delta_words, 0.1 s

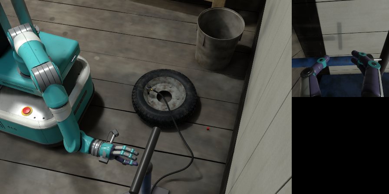R -41 1105 494, 95 0 -32, 0 -100 0, 50, tips 0 -33 122, 10 32 123, -10 32 123. Camera 1482, 0 82 57, 100 0 0

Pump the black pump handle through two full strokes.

R up 18 open 1t500500500i500500500m500500500
